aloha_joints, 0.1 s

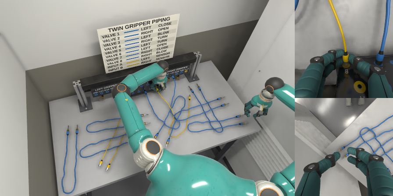R joints 134 69 -92 99 114 -91 -33, 497 -187 208, 0 -3 -100, 1 100 -3, 15, tips 0 -17 146, 12 15 146, -12 15 146. L joints 99 73 -75 81 91 -83 -25, 593 352 47, 6 6 -100, -56 83 1, 7, tips 0 17 145, 12 -6 146, -12 -7 146. Torso joints 406. Base. Camera -221 146 1128, 55 19 -82, 35 -94 2
[1.721, 1.273, -1.301, 1.412, 1.580, -1.446, -0.439, 0.05, 0.000, 0.017, 0.145, 0.012, -0.006, 0.146, -0.012, -0.007, 0.146, 2.347, 1.209, -1.610, 1.729, 1.990, -1.585, -0.578, 0.12, 0.000, -0.017, 0.146, 0.012, 0.015, 0.146, -0.012, 0.015, 0.146, 0.406, 0.000, 0.000, 0.000]

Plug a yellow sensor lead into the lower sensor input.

[1.721, 1.267, -1.300, 1.383, 1.574, -1.442, -0.460, 0.00, 0.000, -0.003, 0.136, 0.012, 0.010, 0.138, -0.012, 0.009, 0.138, 2.346, 1.205, -1.610, 1.724, 1.990, -1.585, -0.579, 0.12, 0.000, -0.017, 0.146, 0.012, 0.015, 0.146, -0.012, 0.015, 0.146, 0.406, 0.000, 0.000, 0.000]
